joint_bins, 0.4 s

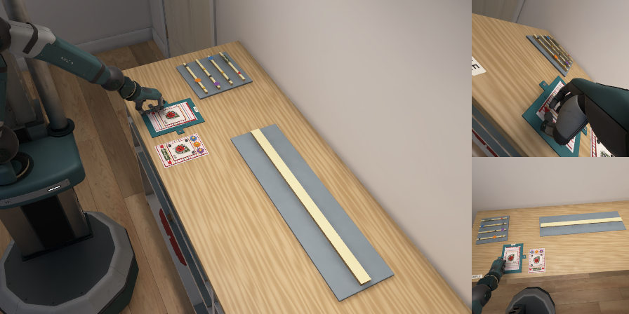R joints -98 11 127 5 0, -22 472 11, 0 0 -100, -14 99 0, 3, tips 17 35 106, 17 64 110, 6 43 74. Torso joints 470. Base. Camera 1180 242 1063, -62 28 -73, 41 91 0

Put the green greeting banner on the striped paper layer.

131 150 80 154 128 25 128 123 129 128 128 127 128 128 128 128 128 128 128
